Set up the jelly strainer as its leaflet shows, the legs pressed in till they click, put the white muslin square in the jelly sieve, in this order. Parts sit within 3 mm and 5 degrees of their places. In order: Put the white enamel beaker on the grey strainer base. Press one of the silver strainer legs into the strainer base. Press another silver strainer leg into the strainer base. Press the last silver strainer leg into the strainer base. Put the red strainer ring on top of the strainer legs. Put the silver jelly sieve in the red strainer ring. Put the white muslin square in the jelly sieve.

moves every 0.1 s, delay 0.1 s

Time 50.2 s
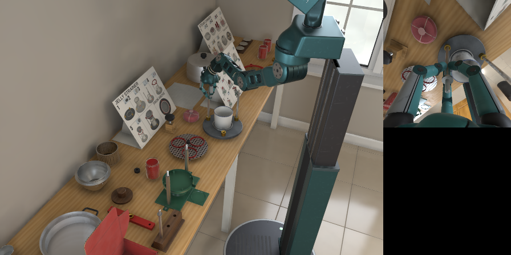C538 R526790698500600500596500472005t500491652i509505652m489506652e569727632

R500511500
R500511500
R501511499
R501512498
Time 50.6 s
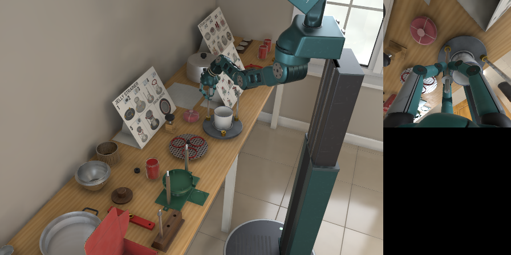C538 R526793698500600501596501472005t500491652i509505652m490506652e568725633

R501513498
hold
R500507498
R500502498
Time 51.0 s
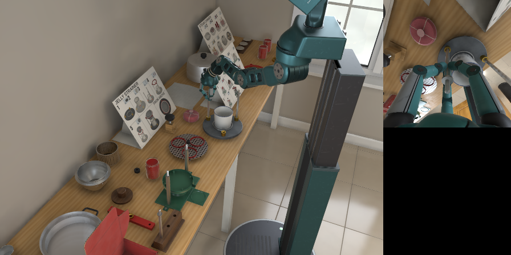C538 R526794698500600501596501472005t500491652i509505652m489506652e568725633

R500499499499500499500
R500497499
hold
hold
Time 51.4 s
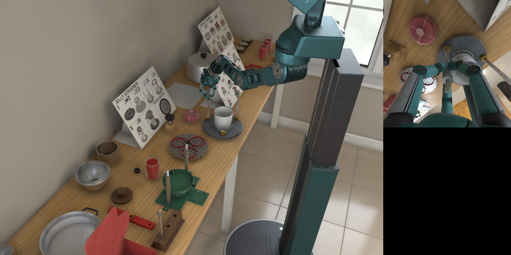C538 R526793698501600500596499472005t500491652i509505652m489506652e568726632

R500497499
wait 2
R500499499t500517489i477487483m522487484
R500500499t500506497i492495496m508495496
Rt500499500i501500500m499500500
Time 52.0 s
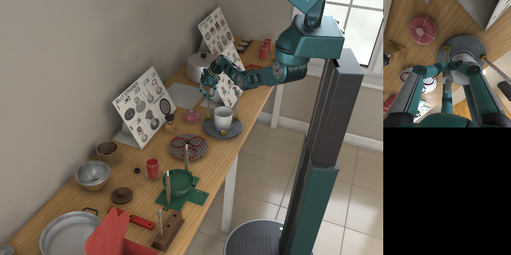C538 R526793698501600500596499472005t500490652i510505652m489506652e568726632

R499499499
R499490499t500500499i500500499m500500499
R500479499t500499499i500500499m499500499
R500467500t500495500i503502499m496502500
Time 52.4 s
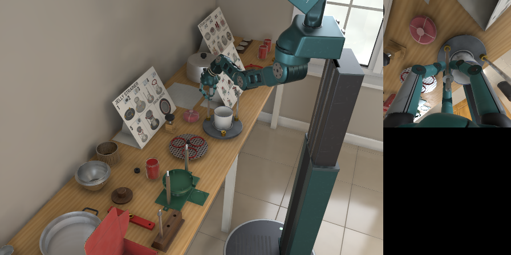C538 R526792698501600500596499472010t500489652i512507653m488507652e568727632

R501462499t500489501i509505499m490506500
R500467500t500490500i508505498m491505500
R501479499t500494500i505503499m495503500
R500490500i501501500m500500501
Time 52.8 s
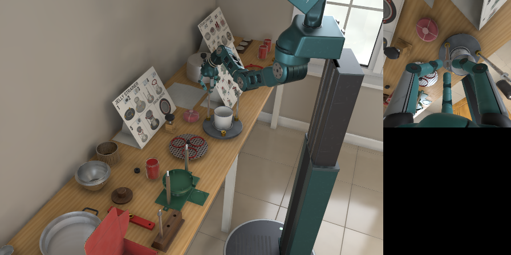C538 R526778697500600501596500472028t500479652i519511652m480512652e569727632

Rm502499500
hold
hold
R497494490502499501500
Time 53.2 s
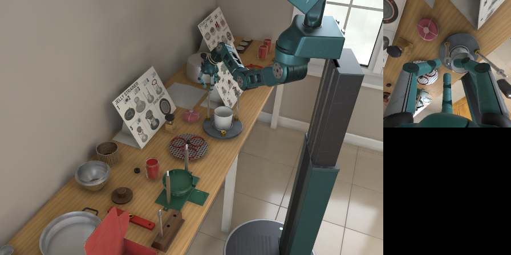C538 R526776698501600500596499472031t500477652i521512652m479512653e568726632

R494489478504497502500
R489490463506494503500
R487493452507492504500
R486497445508492505500
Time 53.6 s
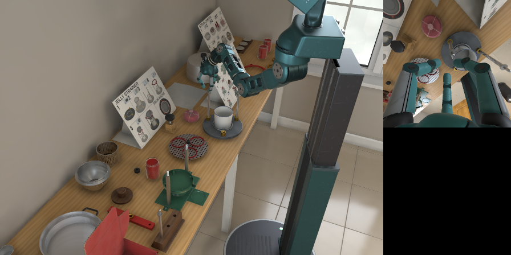C538 R524772690498600506597504477031t500477652i521512652m480512652e569735625

R487499444507491506500
R487500444506490506500
R487500445506489505500
R487500445505489504500
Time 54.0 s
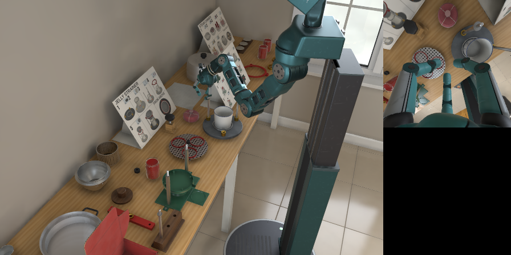C538 R518771664487598517599515492031t500477652i521512652m480512652e573751603

R487500445503489504500
R486499445502488503500
R485499446502487502500
R485498447501486502500
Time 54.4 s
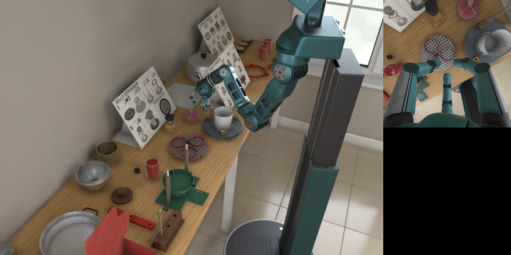C538 R513771644480596520598519507031t500477652i521512652m480512652e576756592

R485498447500486501500
R485498447499485500500
R484499447499485500500
R484498447499484501500
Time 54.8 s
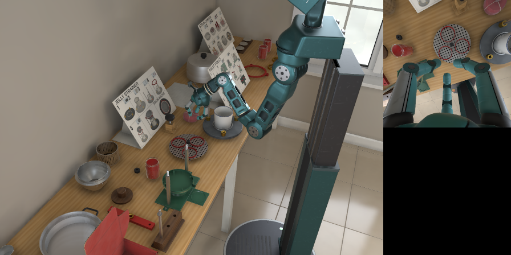C538 R507770622475595517594520527031t500477652i521512652m480512652e578759583

R484498447499484500500
R485499447499484500500
R485499447500484500500
R486499446500484501500
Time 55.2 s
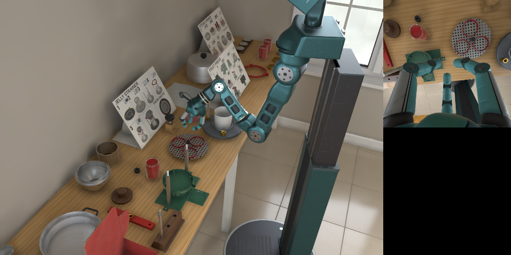C538 R499769596471595509584520550031t500477652i520512652m480512652e577759577

R486498446499484501500
R487499446499484500500
R487500446499484500500
R488500446499484500500
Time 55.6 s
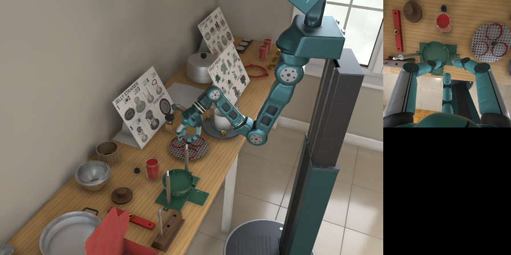C538 R495769576470595504572520566031t500477652i520512652m480512652e574759574

R488500446499485500500
R488500446499485499500
R488501447499486499500
R487500447500487498500
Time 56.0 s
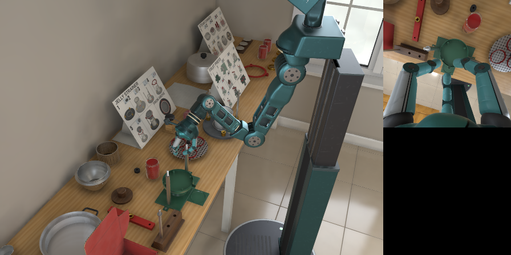C538 R489769550471596496554520582031t500477652i520512652m480512652e567757567

R486500446500487497500
R485499446501488496500
R485499446501488495500
R485499446501489494500
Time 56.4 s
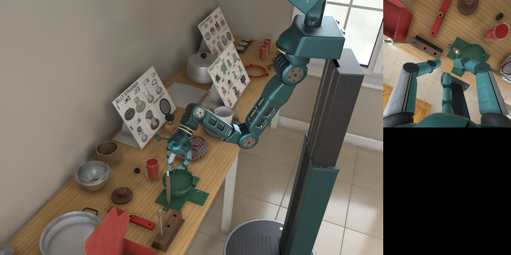C538 R484769531476597493541517590031t500477652i520512652m480512652e559753561

R484499446502490493500
R484499446503491492500
R485499446504491492500
R487501448504491492500
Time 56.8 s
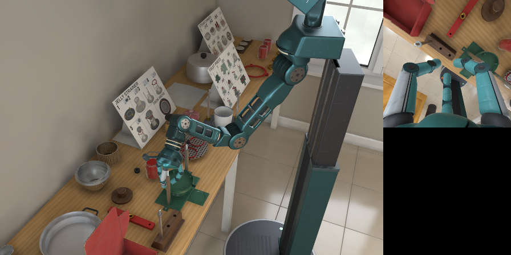C538 R478769505489599495527508596031t500477652i520512652m480512652e542739546

R488503452504492493500
R492506466503495495500
R495507481501497497500
R497507492500499498500
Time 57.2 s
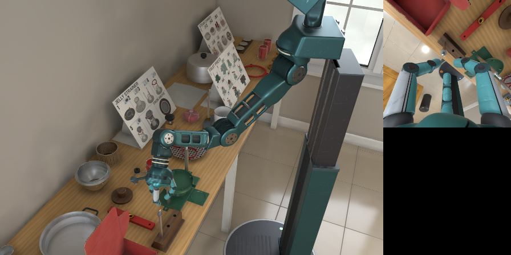C538 R474771487499600500518500598031t500477652i520512652m480512652e534726535

R498503497
R500501499
hold
hold
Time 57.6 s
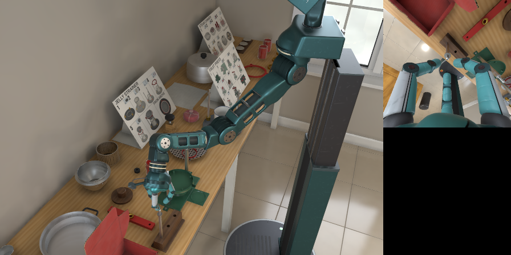C538 R474772486500600500517500598031t500477652i520512652m480512652e534725535

hold
R500509501
R500518501
R500524501
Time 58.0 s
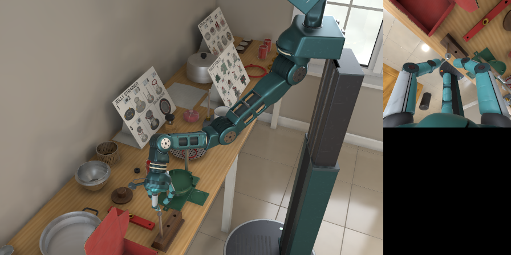C538 R474773486500600500517500598031t500477652i520512652m480512652e534725535

R500525500
R500526500
R500527500500500501500
R500526501
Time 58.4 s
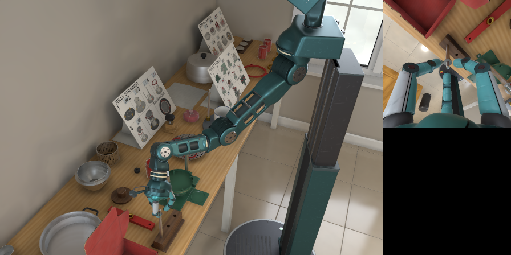C538 R474784486501600500517500598031t500477652i520512652m480512652e534726535

R500525501
R499520500
R499515500
hold
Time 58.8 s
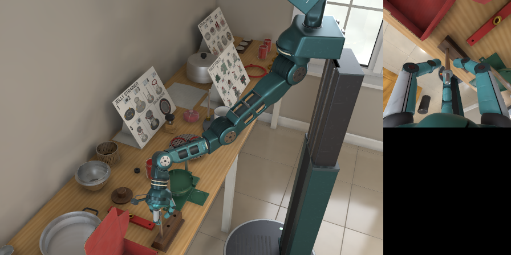C538 R474794486500600500517500598031t500477652i520512652m480512652e534725535

R500502500
hold
hold
Rt500503500i499499501m502499500
Rt500505500i497498501m504497500
